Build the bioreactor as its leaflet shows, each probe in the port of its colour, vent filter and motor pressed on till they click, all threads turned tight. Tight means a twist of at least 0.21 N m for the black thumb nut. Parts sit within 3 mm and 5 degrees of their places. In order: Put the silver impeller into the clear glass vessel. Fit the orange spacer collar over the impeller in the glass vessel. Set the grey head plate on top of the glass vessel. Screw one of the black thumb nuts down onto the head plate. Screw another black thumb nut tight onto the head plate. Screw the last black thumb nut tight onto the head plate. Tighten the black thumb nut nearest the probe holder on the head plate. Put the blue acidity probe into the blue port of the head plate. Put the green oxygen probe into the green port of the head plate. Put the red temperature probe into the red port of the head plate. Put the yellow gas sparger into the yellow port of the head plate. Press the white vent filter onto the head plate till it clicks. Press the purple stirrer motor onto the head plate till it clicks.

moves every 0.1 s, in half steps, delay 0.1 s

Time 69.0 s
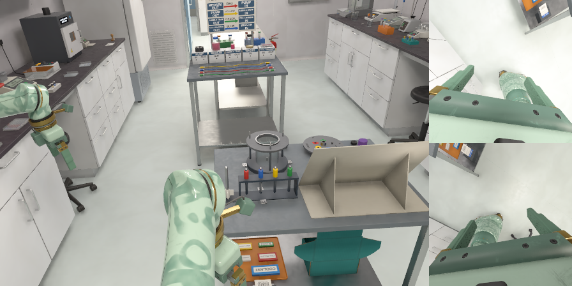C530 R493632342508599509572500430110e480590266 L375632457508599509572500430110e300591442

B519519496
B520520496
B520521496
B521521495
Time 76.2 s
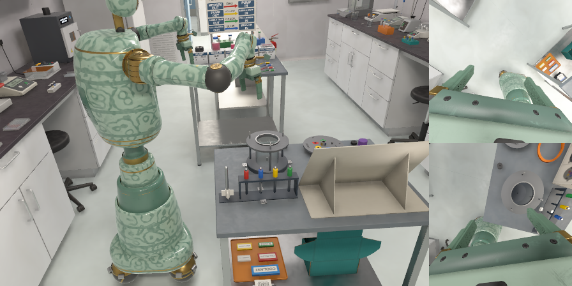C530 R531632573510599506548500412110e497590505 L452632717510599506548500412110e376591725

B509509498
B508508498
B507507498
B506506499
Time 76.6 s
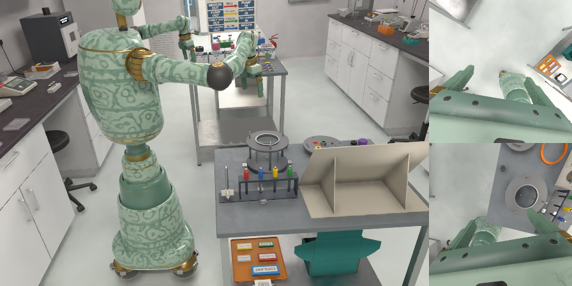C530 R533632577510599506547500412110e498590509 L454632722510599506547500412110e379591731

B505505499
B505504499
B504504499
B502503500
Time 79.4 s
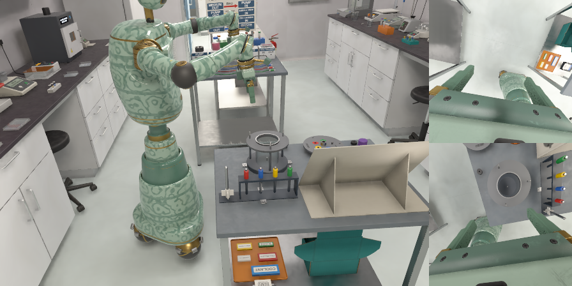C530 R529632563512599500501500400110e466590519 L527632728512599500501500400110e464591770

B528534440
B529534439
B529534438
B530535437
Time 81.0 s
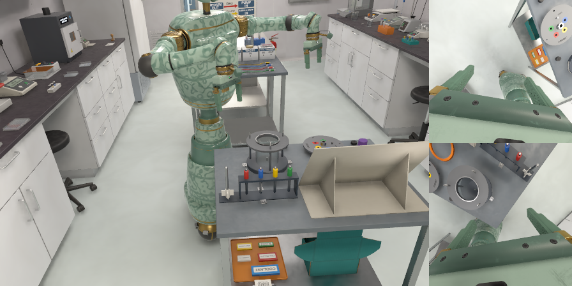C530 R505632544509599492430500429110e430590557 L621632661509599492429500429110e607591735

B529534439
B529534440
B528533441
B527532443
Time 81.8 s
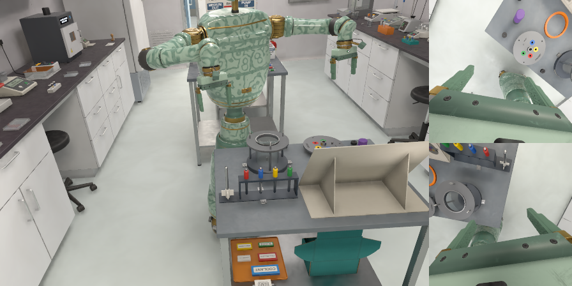C530 R491632542505599489409500459110e426590582 L641632610505599489409500459110e655591685

B522526453
B521525455
B519524458
B518522461
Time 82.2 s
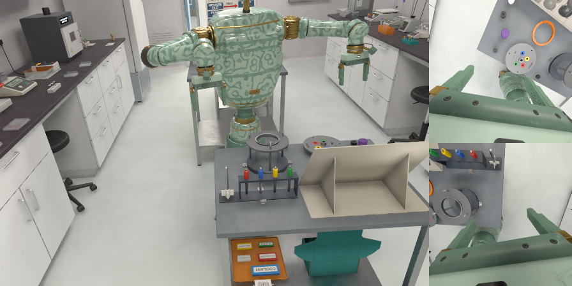C530 R485632543503599489404500473110e426590592 L644632588504599489404500473110e668591660

B517521464
B516519466
B514517469
B512516472
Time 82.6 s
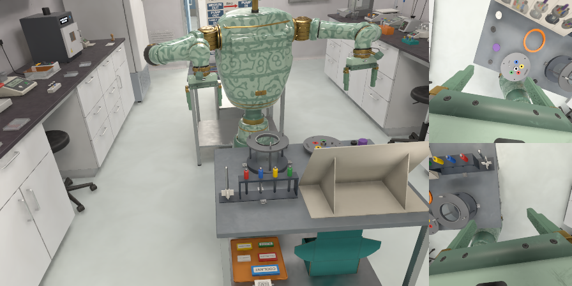C530 R481632544502599488401500484110e428590600 L644632571502599488401500484110e676591640

B511515476
B510513479
B508510482
B507508485
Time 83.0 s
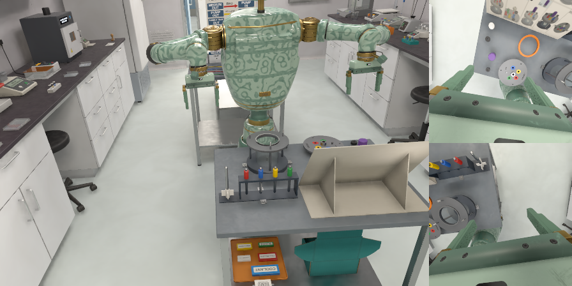C530 R478632545501599488400500492110e430590605 L643632559501599488400500492110e680591625

B505507488
B504505492
B502503495
hold
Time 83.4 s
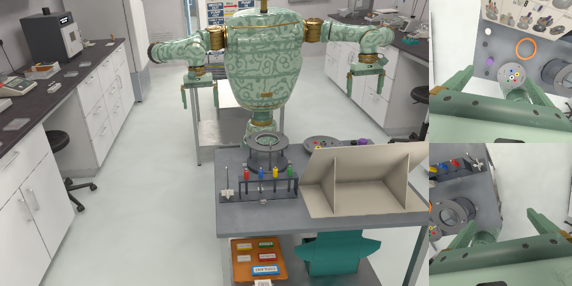C530 R477632546501599488400500495110e431590607 L641632554501599488400500496110e682591618

hold
hold
hold
hold
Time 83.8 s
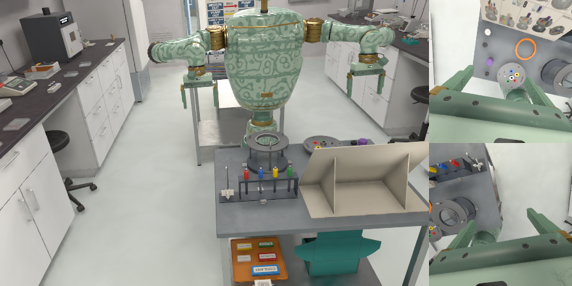C530 R476632546501599488400500496110e431590607 L641632553501599488400500496110e682591618

E506510
E519534
E536562
E546580
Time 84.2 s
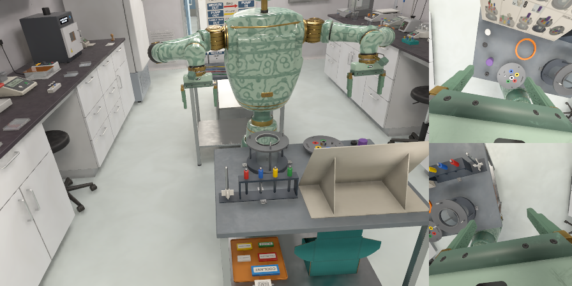C530 R477632546501599488400500496110e431590607 L641632553501599488400500496110e682591618

E544577
E530553
hold
hold
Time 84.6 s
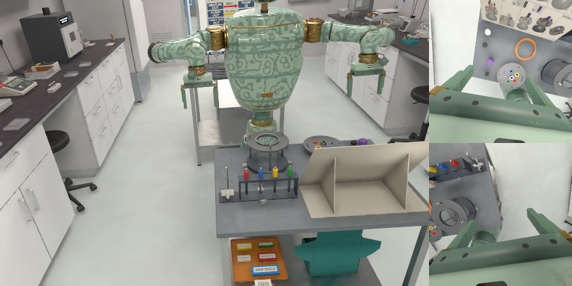C530 R477632546501599488400500496110e431590607 L641632553501599488400500496110e682591618

hold
hold
hold
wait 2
R500508500e500506500 L500508500e502506500
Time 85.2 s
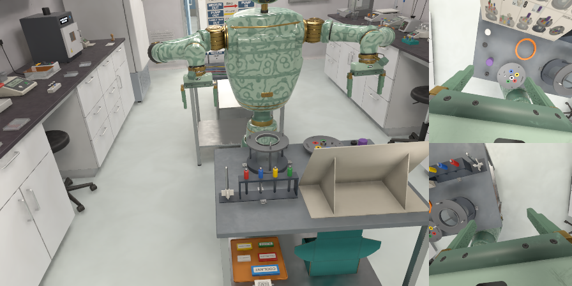C530 R477632546501599488400500496110e431590607 L641632553501599488400500496110e682591618

R500524500e498520498 L500524500e502518498
R500540500e496534496 L500540500e504532496
R500550498e496544496 L500550500e504542496
R500548500e496544496 L500548500e504542496
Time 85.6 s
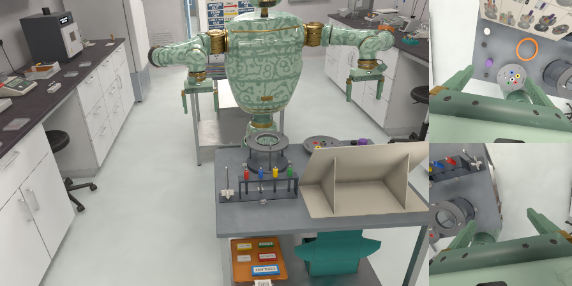C530 R477639546501599488400500496110e430594607 L641639553501599488400500496110e682595617

R500542502e496540496 L500542500e504538496
R500538502e496538496 L500538502e504538496
R500536502e496536496 L500536502e504536496
R500532502e496536496 L500532502e504534496
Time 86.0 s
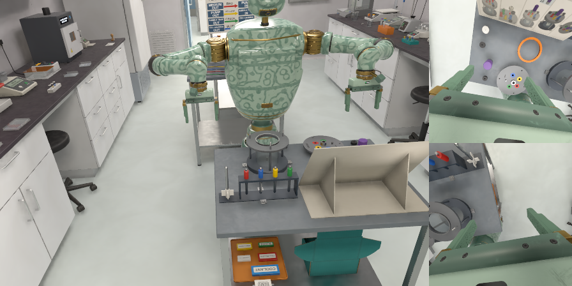C530 R477649546501599488400500496110e429603606 L641649553501599488400500496110e683604617

R500520502e496530496 L500520502e504530496
R500504502e498514496 L502504502
hold
hold
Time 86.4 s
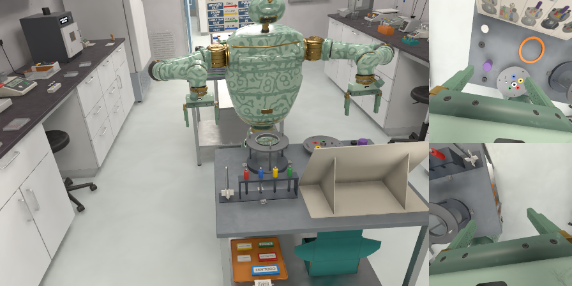C530 R477652546501599488400500496110e428609606 L641652553501599488400500496110e684610616

hold
hold
R511506476498496500460
R524510449496492500460
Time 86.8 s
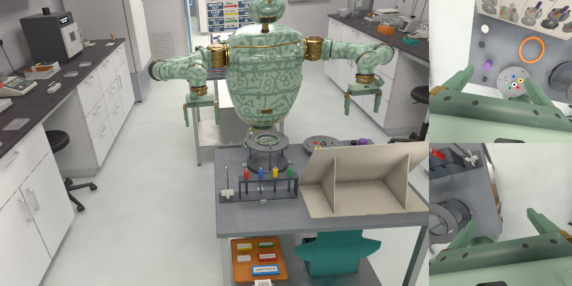C530 R477653545501599488400500496107e428609606 L641652553501599488400500496110e684610616

R535516425494488500460
R542518410490484500474
R546520402488480498500
R548520402486478497500
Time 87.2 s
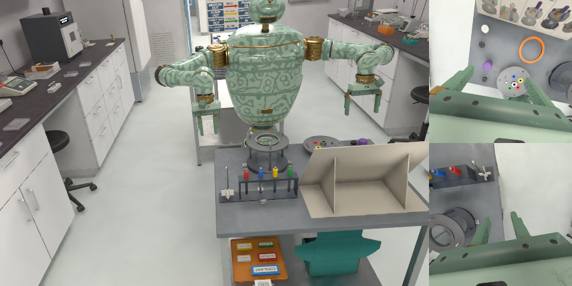C530 R485656528503599483401500485044e437612595 L641652553501599488400500496110e684610616

R548518400486478497500
R546520400486478497500
R544524408488480498500
R539530422490484498500
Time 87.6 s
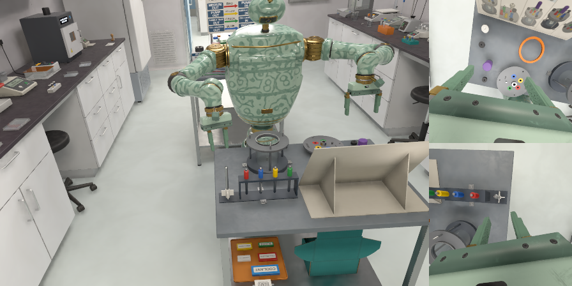C530 R495661506508597476405500469044e452618582 L641652553501599488400500496110e684610616

R522536453492490498500
R507536482
R500522498
hold
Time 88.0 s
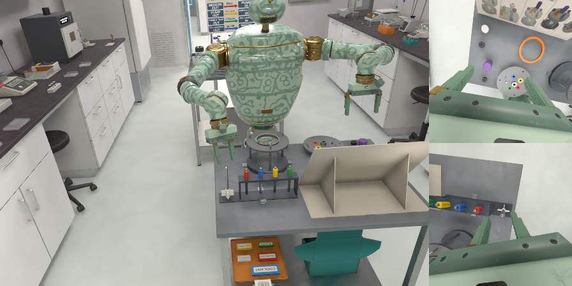C530 R499669497511596474407501463044e463622577 L641652553501599488400500496110e684610616

R500500500498500500500
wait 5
R500498502
hold
hold
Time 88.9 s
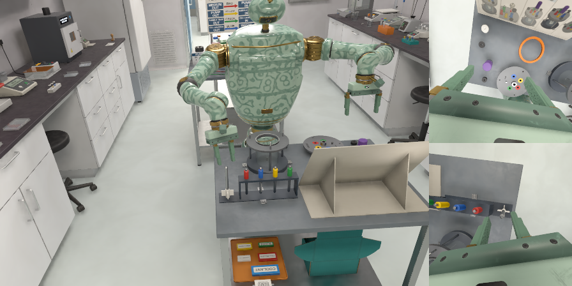C530 R499669497511596473407500463044e462623578 L641652553501599488400500496110e684610616

R498512498
R498526494
R498534494
R500534498
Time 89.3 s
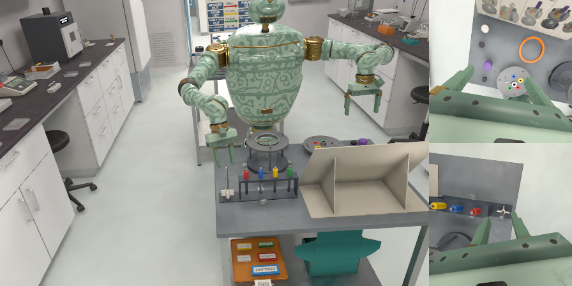C530 R499673496511596473407500463044e463624578 L641652553501599488400500496110e684610616

R500534502
R500532502
R500530502
R500526500
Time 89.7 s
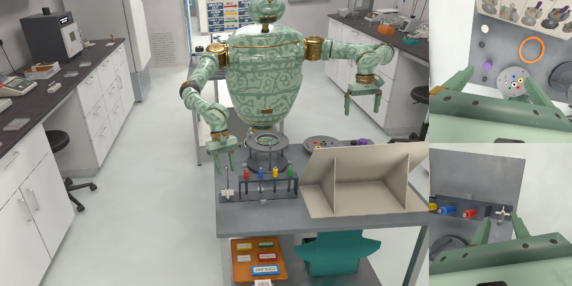C530 R499680496511596473407500463044e465627578 L641652553501599488400500496110e684610616

R500516500
R500504502
hold
hold
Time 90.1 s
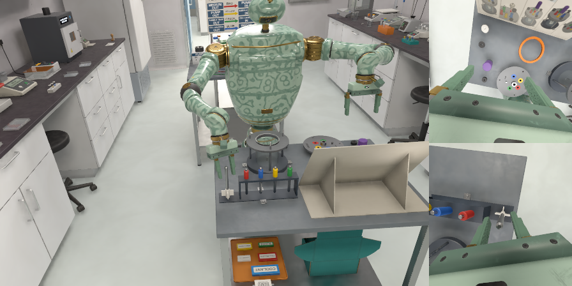C530 R499683496511596473407500463044e465629578 L641652553501599488400500496110e684610616

R500500500500500502460
R500500500500500502460
R500498502500500500471
hold
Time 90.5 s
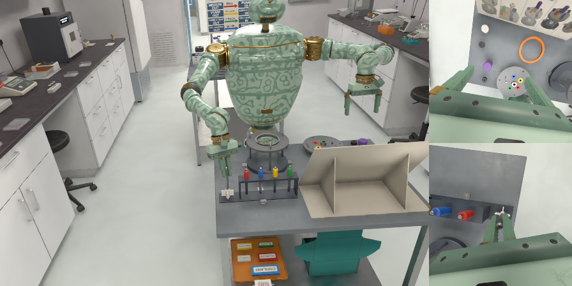C530 R499684496510596473407499463011e465629578 L641653553501599488400500496110e684610616

hold
hold
R500472500
R500442500
R500414502
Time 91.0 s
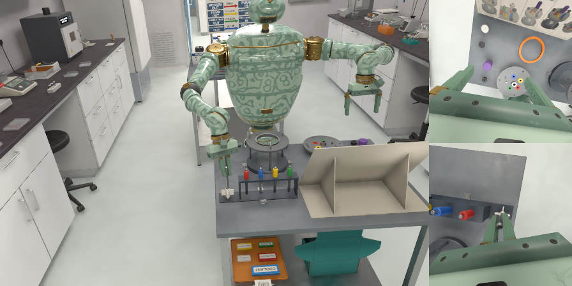C530 R499681496511596473407500463011e465628578 L641653553501599488400500496110e684610616

R502398504498498500500
R508392510500496500500
R515396521500496500500
R530408539500496500500e484452501
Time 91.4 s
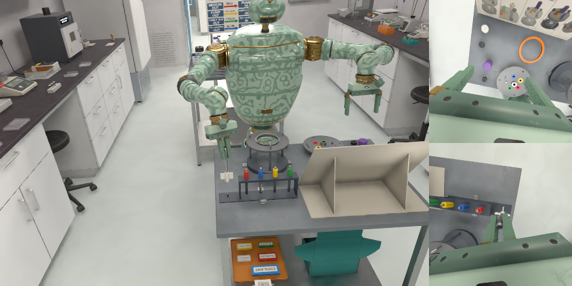C530 R500661497511596473408500461011e463619577 L641652553501599488400500496110e684610616

R546424558500496500500
R559448572502496500500
R565468581502494500500
R569482585
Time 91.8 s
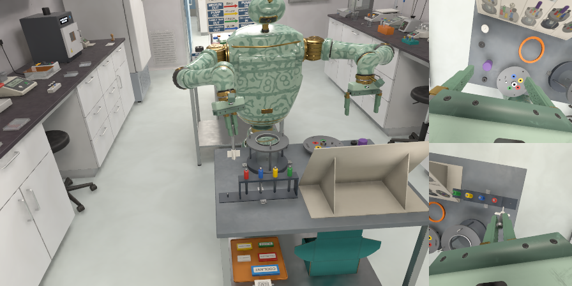C530 R509644509511595472409499459011e459611578 L641652553501599488400500496110e684610616

R569490587502496498500
R571492587502494498500
R571492587
R571492587500496500500
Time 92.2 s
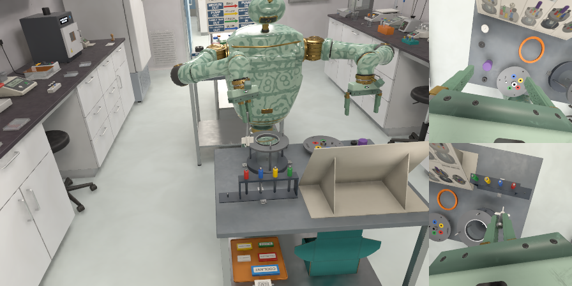C530 R524641527513595473410499456011e458608579 L641653553501599488400500496110e684610616

R571492587500494500500
R569492585
R561498579502496500500
R542514556
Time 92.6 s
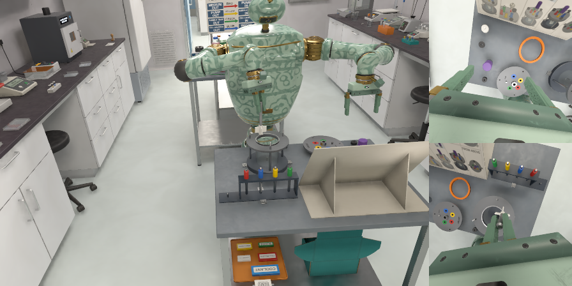C530 R539640546513595473412499453011e463602576 L641652553501599488400500496110e684610616

R523530529
R510534510
R502528504e500530498
R500514502e496520500
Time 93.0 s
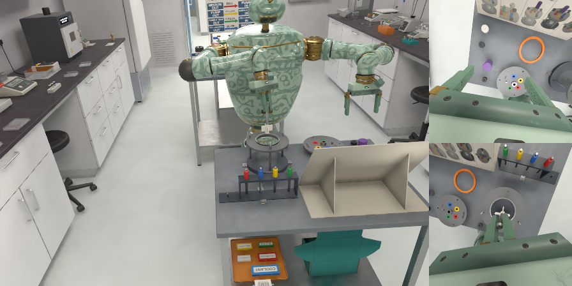C530 R545645553514596474412499452011e467603575 L641653553501599488400500496110e684610616

hold
hold
hold
hold
R502526498
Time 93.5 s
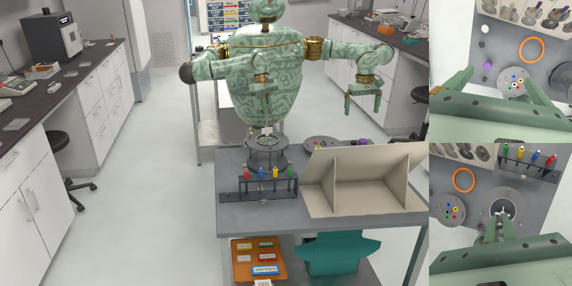C530 R545647553514596474412499452011e467605575 L641653553501599488400500496110e684610616

R502554492
R502572494
R500578498500500500500
R500576502
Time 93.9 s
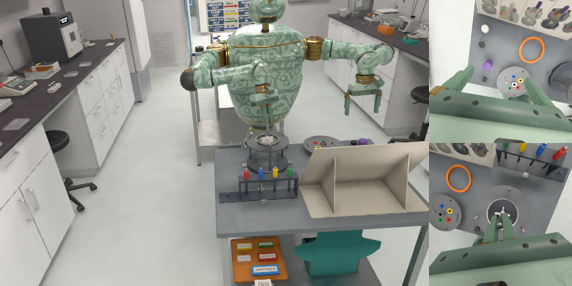C530 R546660552513596474412499452011e467613575 L641653553501599488400500496110e684610616

R500566502
R500548502
R498532502
R498514502
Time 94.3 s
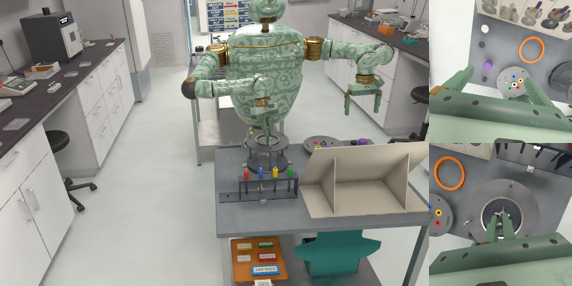C530 R546673552513596474412499452011e467623576 L641653553501599488400500496110e684610616

R500502500
hold
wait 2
R500500502
hold
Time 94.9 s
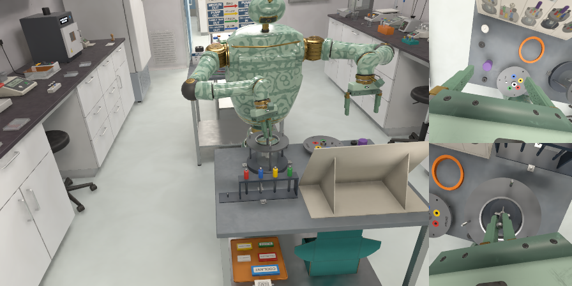C530 R546675552513596474412499452011e467624576 L641653553501599488400500496110e684610616

R500504502502500500500e502512502
R500506500e502512502
R500508500
R500508502
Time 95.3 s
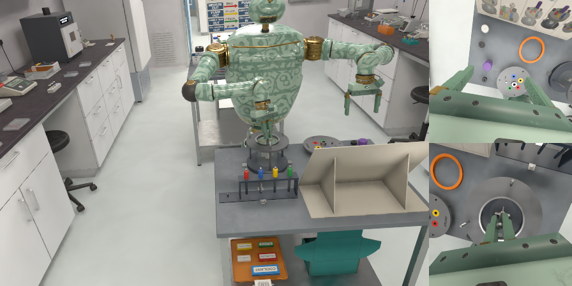C530 R546676552513596475412499452011e467626577 L641653553501599488400500496110e684610616

R500508502
R500508502
R500508502
R500506500
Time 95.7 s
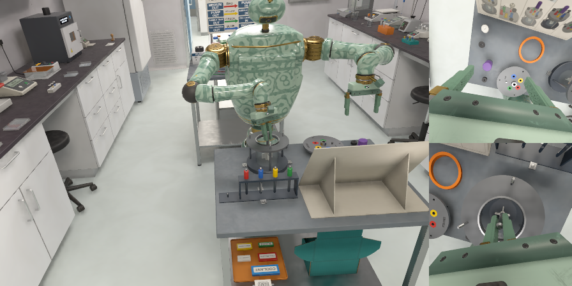C530 R546678552513596475412499452011e467627577 L641653553501599488400500496110e684610616

R500506500
R500508502
R500506502
hold
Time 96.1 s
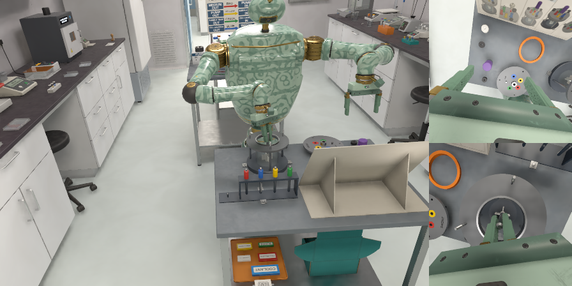C530 R546680552513596475412499452011e467628577 L641652553501599488400500496110e684610616

hold
R500498500500500500500
hold
hold
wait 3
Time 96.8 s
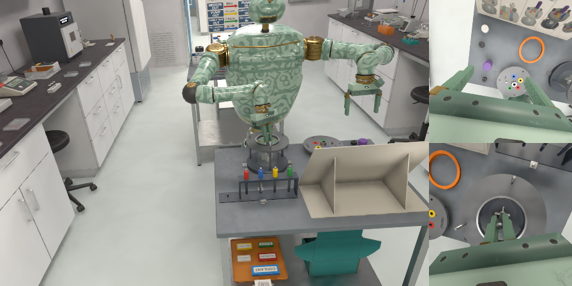C530 R546680552513596475412499452011e467628577 L641652553501599488400500496110e684610616

R500500500500500500523 L485512485500500500460
R500496502 L469526467502502500460
R498476500 L454538450504504500460
R496450500500500500516 L444548442504504500460
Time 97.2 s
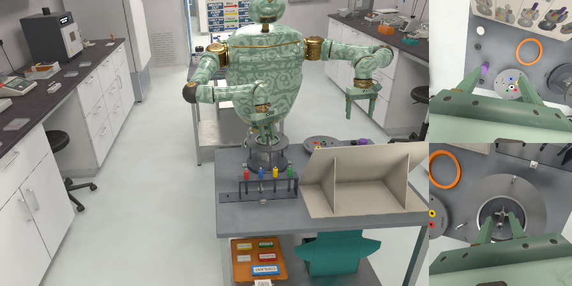C530 R546679552513596475412499452034e468628577 L637656548501599489400500497070e682611612

R490430500500502500500 L440552440504506500462
R476426499500506500500 L442556442506506500500
R442458496502510502500 L452570452506506500500
R412498490504514502500 L463586464504506498500
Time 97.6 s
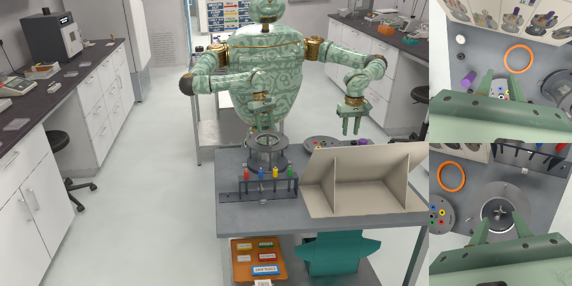C530 R542665551512596474411499454050e465618576 L625669535500600495400500501032e669617597

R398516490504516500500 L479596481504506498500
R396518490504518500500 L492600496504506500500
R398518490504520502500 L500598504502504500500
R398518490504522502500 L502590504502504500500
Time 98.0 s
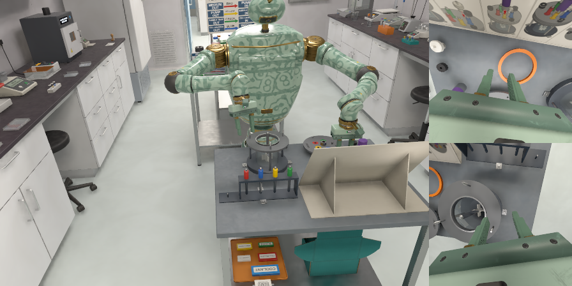C530 R519668549509597476406500466050e449618585 L621690531500600499400500505032e660628592

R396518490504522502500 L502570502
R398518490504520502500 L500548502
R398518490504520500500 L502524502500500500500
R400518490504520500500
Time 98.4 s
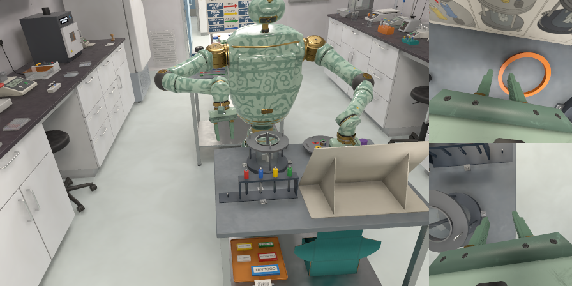C530 R497672546504597478402500482050e436618597 L621704531500600500400500507032e657636592

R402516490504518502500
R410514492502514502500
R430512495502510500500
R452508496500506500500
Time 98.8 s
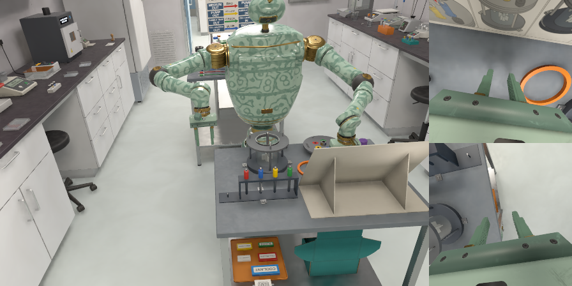C530 R476676544501598480400500494050e428618608 L621704531500600500400500507032e656636592

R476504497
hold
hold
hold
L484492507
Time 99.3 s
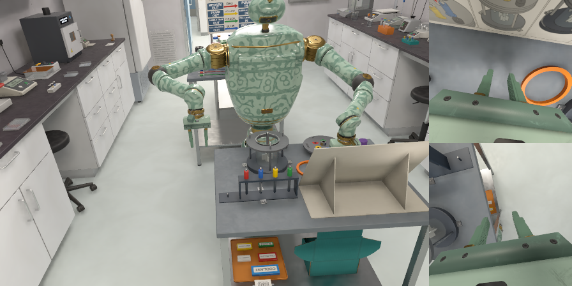C530 R471677544501598480400500496050e426618611 L621704531500600500400500507032e656636592

L465486513
L449478518
L441476522
L445490520
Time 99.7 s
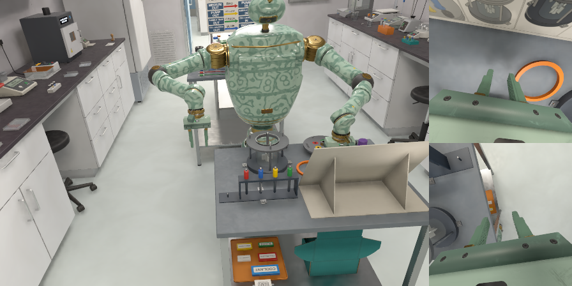C530 R471677544501598480400500496050e426618611 L614701534500600500400500507032e655635592

L457506516
L476518509
L492524504
L500516502
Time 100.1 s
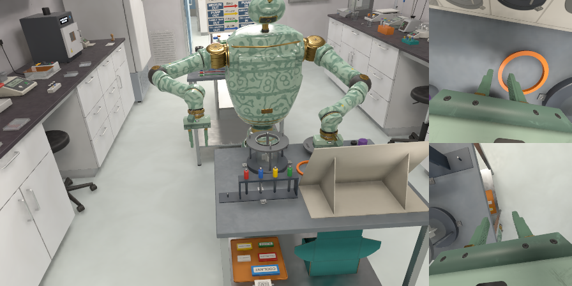C530 R471677544501598480400500496050e426618611 L605702537500600500400500507032e652636590

hold
hold
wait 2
L500502502
L500504502498500500500
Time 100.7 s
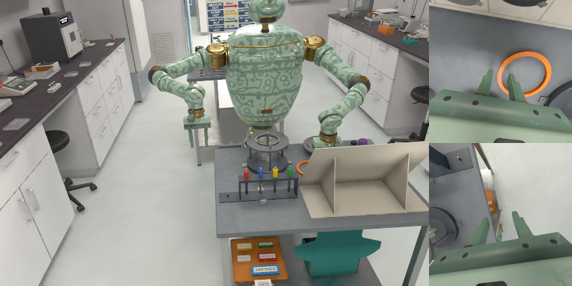C530 R471677544501598480400500496050e426618611 L605704537500600500400500507032e652637590

L500508502
L500508502
L500508502
L502508502
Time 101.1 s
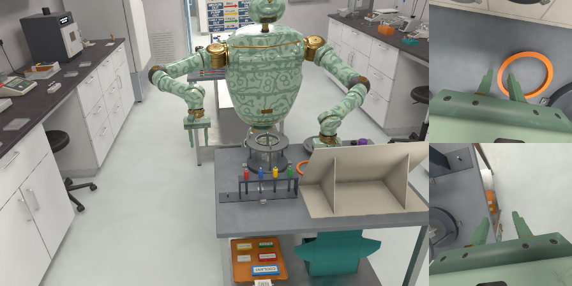C530 R471677544501598480400500496050e426618611 L605706537500600500400500507032e652638591

L502508502
L500508500
L498506500
hold
